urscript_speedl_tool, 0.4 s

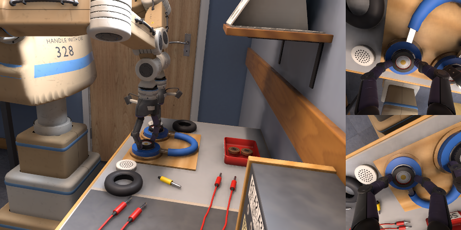R -60 380 788, 0 100 0, 56 0 83, 45, tips 0 -31 146, 0 31 146. L -37 380 922, 1 100 0, 14 0 -99, 45, tips 0 31 145, 0 -31 146. Base. Camera 419, 2 34 94, 100 -6 0

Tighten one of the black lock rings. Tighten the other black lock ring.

speedl(in_tool([-0.001, -0.001, 0.000, 0.01, -0.01, 0.16]), a=5) # right
rq_move(193) # right
set_thumb([0.000, 0.000, 0.000]) # right
set_index([0.000, 0.004, 0.002]) # right
speedl(in_tool([0.000, 0.000, 0.000, 0.01, -0.01, 0.17]), a=5) # left
rq_move(195) # left
set_thumb([0.000, 0.000, 0.000]) # left
set_index([0.000, 0.000, 0.000]) # left
set_base([0.000, 0.000, 0.000])
